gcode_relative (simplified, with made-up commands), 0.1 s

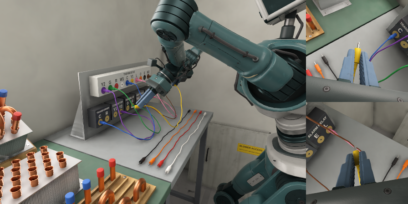R 481 -184 1034, 50 -50 -71, -70 -71 1, 10. L 461 224 1033, 49 51 -71, 71 -70 -1, 10. Base. Camera 118 815 1253, 42 -86 -30, -89 -45 2

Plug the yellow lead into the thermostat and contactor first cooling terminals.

T1 G91 G1 X7.5 Y14.0 Z5.2 A-0.1 B0.1 C3.8 S0.0
T2 G91 G1 X2.6 Y-8.6 Z3.0 A-0.2 B0.0 C-4.1 S0.4
